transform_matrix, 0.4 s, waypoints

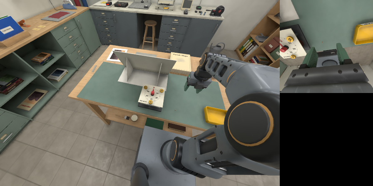R 403 -29 192, 0 -1 -100, 0 -100 1, 56. Camera 9 184 630, 55 14 -83, 25 -97 0
matrix: 1.000 -0.002 0.001 0.403 -0.002 -1.000 -0.010 -0.029 0.001 0.010 -1.000 0.192; gripper: 0.056

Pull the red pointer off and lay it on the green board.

matrix: 1.000 -0.001 0.000 0.391 -0.001 -1.000 -0.005 0.135 0.000 0.005 -1.000 0.164; gripper: 0.038
